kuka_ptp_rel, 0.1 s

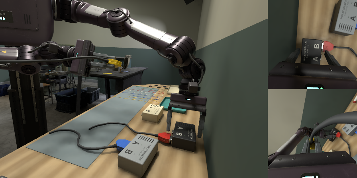R joints 49 8 -92 96 27 -31 -68, 479 266 256, 65 76 -8, 23 -30 -93, 15. L joints 78 30 -129 18 -46 48 -130, 639 459 44, 16 -20 -97, -79 -62 0, 88. Torso joints 823. Camera 938 61 299, -82 52 -25, 53 85 5

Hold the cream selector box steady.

R: GRIP(0.0)
L: PTP_REL {A1 2.63, A2 3.86, A3 3.67, A4 5.99, A5 -3.46, A6 -4.75, A7 -2.43}
